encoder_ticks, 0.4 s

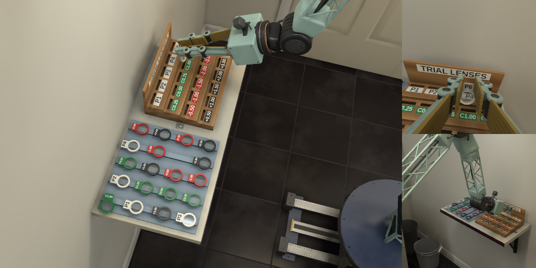R joints 8 46 120 -11 -50 4, 979 -92 121, 89 1 -45, 0 -100 -2, 23. Torso joints 170. Base. Camera 784 750 1146, 7 -48 -87, -97 -24 6
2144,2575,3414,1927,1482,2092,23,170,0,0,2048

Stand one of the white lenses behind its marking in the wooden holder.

2190,2687,3386,1912,1211,2062,13,170,0,0,2048
